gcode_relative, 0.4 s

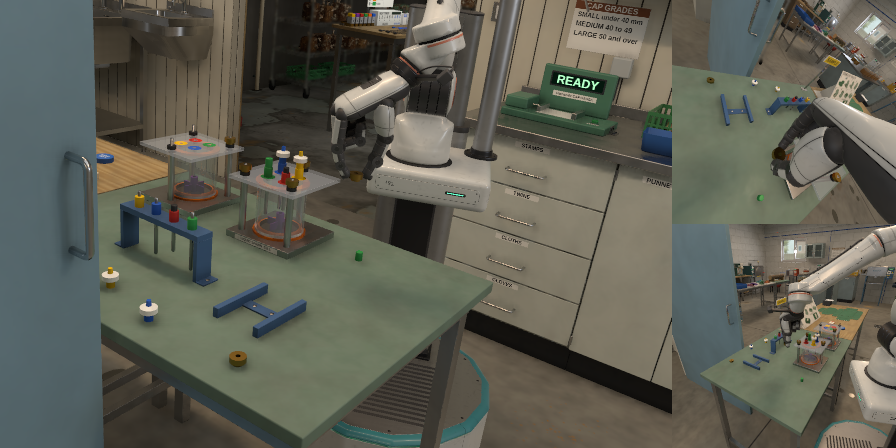R 510 -92 229, -1 1 -100, 37 -93 -1, 11, tips 22 43 177, 22 87 178, 9 64 89, -14 61 80, -31 59 73. Base. Camera 1745 91 611, -92 -16 -37, -21 97 11

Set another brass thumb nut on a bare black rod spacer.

G91 G1 X-54.3 Y-77.5 Z6.8 A0.2 B0.1 C0.7 S0.0
